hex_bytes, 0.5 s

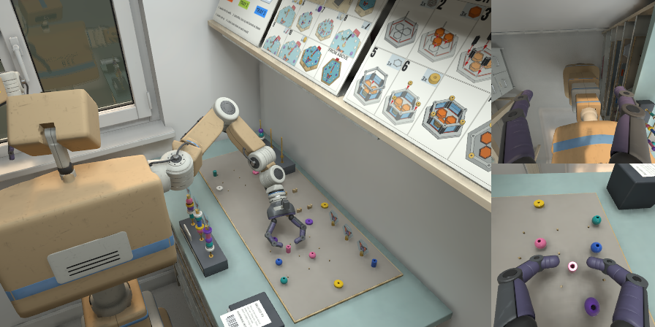R 93 957 941, 18 65 -73, -97 -1 -25, 38, tips 0 -28 130, 0 27 131. L -733 681 1148, 0 100 0, 91 0 42, 126, tips 0 75 146, 0 -74 147. Base. Camera 1001, -3 56 83, 100 5 0

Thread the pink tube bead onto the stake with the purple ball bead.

7EC7FD7FD800800800B16800800800800800800800800800800800800000800800800800800800800800800
